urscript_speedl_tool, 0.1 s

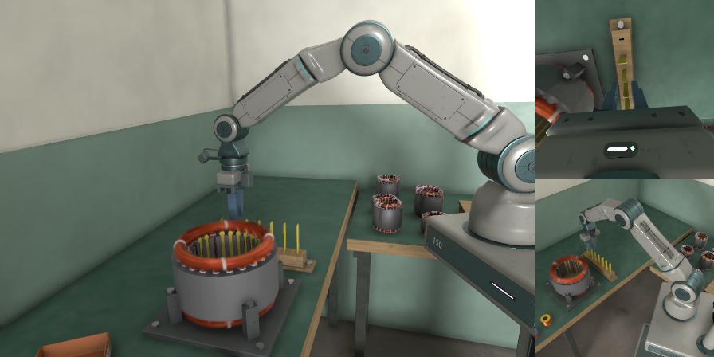R -94 331 869, -1 100 0, 32 0 95, 24. Base. Camera 459, -1 27 96, 100 4 0

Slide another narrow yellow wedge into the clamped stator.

speedl(in_tool([0.003, 0.001, 0.023, 0.00, 0.00, 0.00]), a=5)
rq_move(200)
set_base([0.000, 0.000, 0.00])
